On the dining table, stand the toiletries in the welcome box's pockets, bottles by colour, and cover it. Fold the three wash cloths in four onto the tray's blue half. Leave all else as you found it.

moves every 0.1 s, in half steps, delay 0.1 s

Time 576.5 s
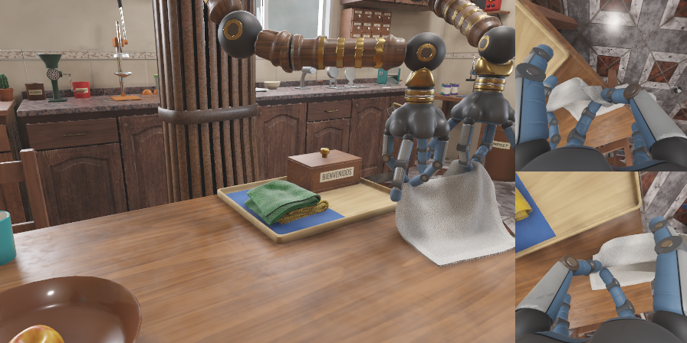C518 R590565446502600499581498441001t500488675i616500677m500509674r385500677e489484481 L631560458491599494582511556004t500513676i616500677m500489674r384500677e626441555

R474460489500494500500 L472464497500484500500
R472460493500492500500 L470462498500486500500
R470458489498492499500 L468462497500488500500e509484500
R468458489498492499500 L466464497499490502500e508484497
R467456486500492500500 L464462496501490503500
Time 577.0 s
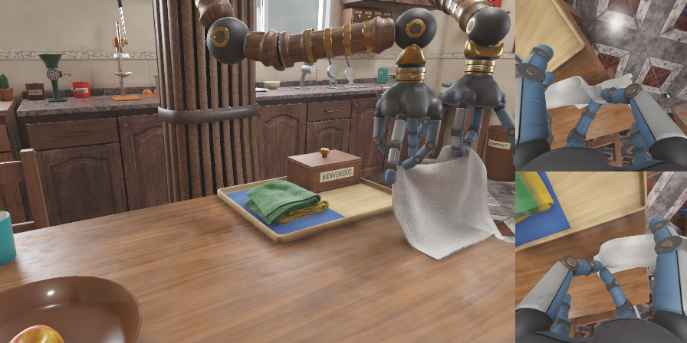C518 R583554443503600498584496447001t500488675i616500677m500509674r385500677e482488482 L624550458492599492573511567004t500513676i616500677m500490674r384500677e629437559

R465456485500492500500 L460460496502490501500
R461458485500492500500 L458460495500490500500
R459456484498492499500 L456458494500490500500
R460456482498492499500 L454458493500488500500
R459460484500492500500 L453460492500488500500
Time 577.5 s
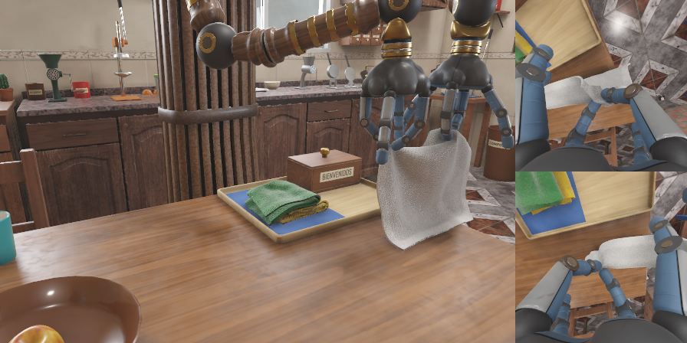C518 R573542439505600498588495454001t500488675i616500677m500509674r385500677e476491483 L614540456492599491566512574004t500513676i616500677m501490674r384500677e631433560

R458460481500492500500 L453464492500490500500e501486485
R456462481500492500500 L453466492502490501500
R456464481500494500500 L451466491502490501500
R455468482500494500500 L451468491500490500500
R455470482498492499500 L451470491500488500500
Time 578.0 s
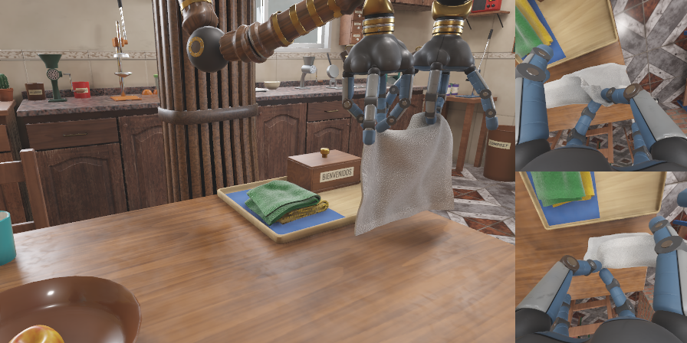C518 R562531434506600498592493460001t500488675i616500677m500509674r385500677e470493484 L601530454494599491557511581004t500513676i616500677m501490674r384500677e632430557

R455472482498492499500 L451474491499488502500
R456476481500492500500 L451478491500490500500
R456478481500492500500 L453480490500492500500e491496473
R458482481500494500500 L453482490500492500500e491494473
R465486485500496500500e478498480 L462484492
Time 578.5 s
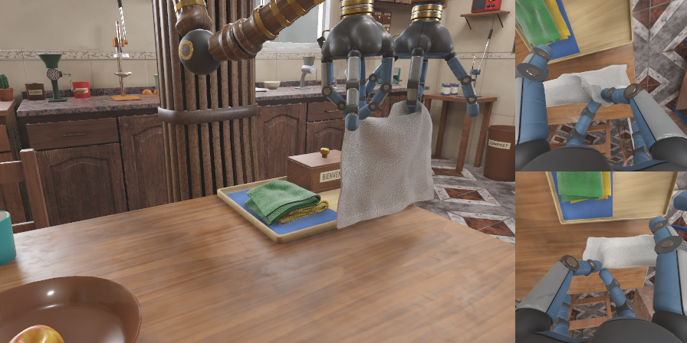C518 R550524428508600498594492468001t500488675i616500677m499509674r385500677e465494485 L588523451495599490549511587004t500513676i616500677m501490674r384500677e630430552

R474488489500496500500e472496466 L471488495500496500500
R477490488500496500500e469494460 L473490496
R476490490e466492461 L473492496499496502500
R470488489500498500500e462492459 L470490494
R466488488501496498500e460492460 L466488492500496500500
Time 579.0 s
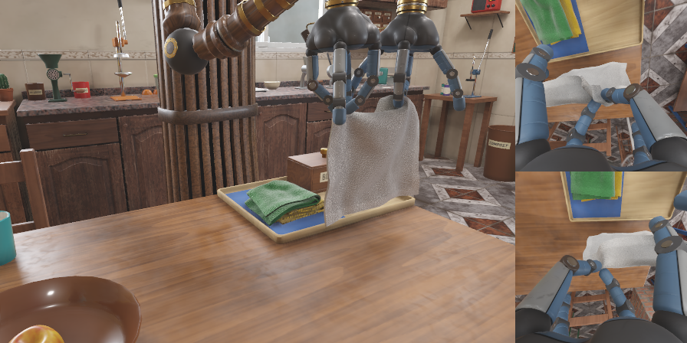C518 R542520424509600497595491471001t500488675i616500677m499509674r385500677e454493477 L579520449495599489544512589004t500513676i616500677m501490674r384500677e628430547

R462488486501494498500e459490462 L460486491501494498500
R458486481501494498500e456486463 L453486490500494500500
R454486480501494498500e457486465 L450486489500494500500
R452484479500494500500e457488470 L448486488500492500500
R450486480502492501500e460490473 L447488485500492500500
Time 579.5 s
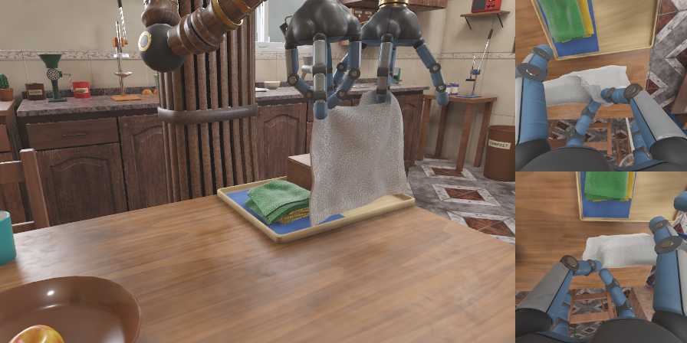C518 R532517420510599497597489476001t500488675i616500677m499509674r385500677e444492471 L568517446495599490540511591004t500513676i616500677m502490674r384500677e625430541

R450488480500492500500e461490479 L446490487500494500500
R452490479501494498500e463492484 L446490487500494500500
R452490479501494498500e466492488 L446490487500492500500
R452492479500494500500e470492489 L449492486500492500500
R457494483500496500500e477494493 L454496489
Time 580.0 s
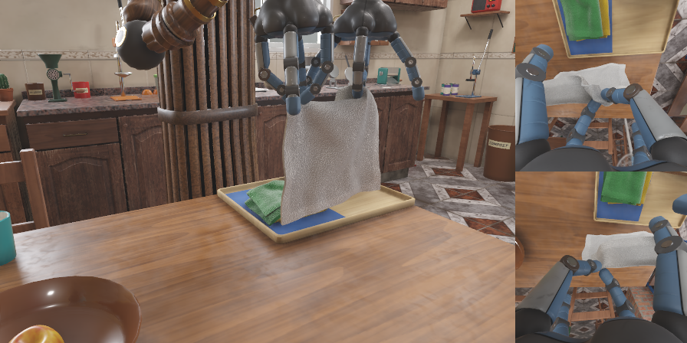C518 R519515413512599498598488483001t500488675i616500677m499509674r385500677e433490468 L554514441496599490533511594004t500513676i616500677m502490674r384500677e618431532

R466496488500496500500e481494493 L463498493497496501500
R478498491e481492488 L476498495
R487498496e485490486 L487496498
Re492494489 L495498502500498500500
hold
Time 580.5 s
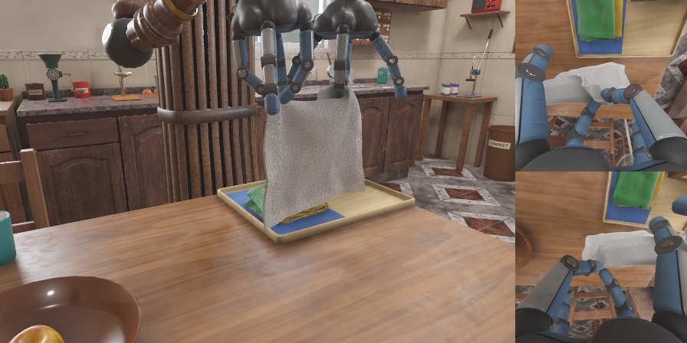C518 R510514409512599499598488486001t500488675i616500677m499509674r385500677e427489468 L545514438497599489530512595004t500513676i616500677m502490674r384500677e613432526

hold
hold
hold
hold
R502500505500498500500 L503498504
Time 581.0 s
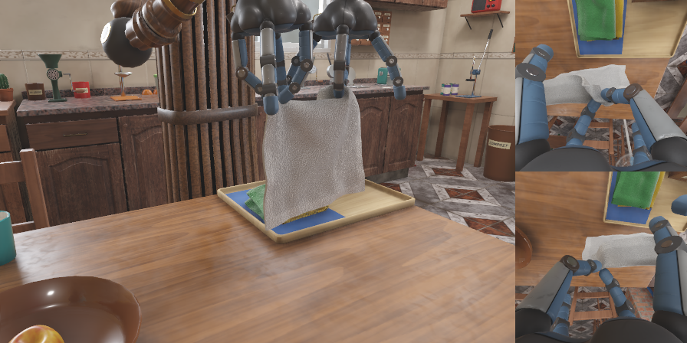C518 R510514409512599499598488486001t500488675i616500677m499509674r385500677e427489467 L544514439497599489529511595004t500513676i616500677m502490674r384500677e613432526

R504500506 L504500504
hold
hold
hold
hold
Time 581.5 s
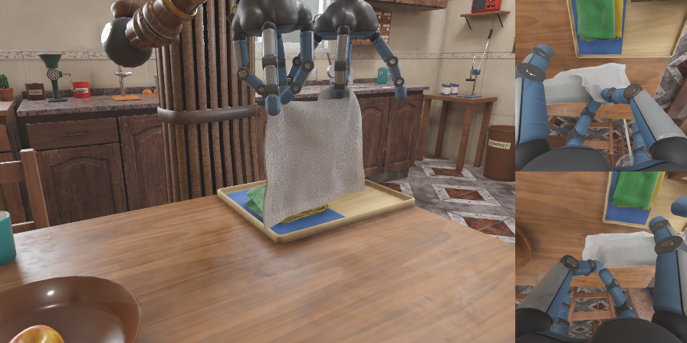C518 R511514410512599499598488486001t500488675i616500677m499509674r385500677e427489467 L545514439497599489529511595004t500513676i616500677m502490674r384500677e613432526

hold
hold
hold
hold
B500497499
